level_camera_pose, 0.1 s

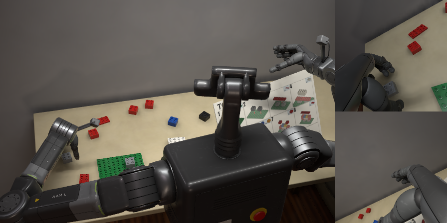R 369 914 1265, -87 43 24, 27 1 96, 96, tips 15 -12 123, 21 106 124, 4 106 125, -13 107 122, -28 104 102. L -288 1234 1158, 12 99 4, 38 -1 -93, 60, tips 15 -9 124, 24 -85 126, 6 -84 125, -10 -41 65, -21 -39 59. Base. Camera 1297, 2 67 74, 100 -3 0
R592728566413543524527501596096t500500500i500500500m500500500r500500500l500500500 L428809540512599504538499407060t500500500i500500500m500500500r500500500l500500500 B500500500

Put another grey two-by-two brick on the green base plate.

L421810540511599505539500408061m500499500
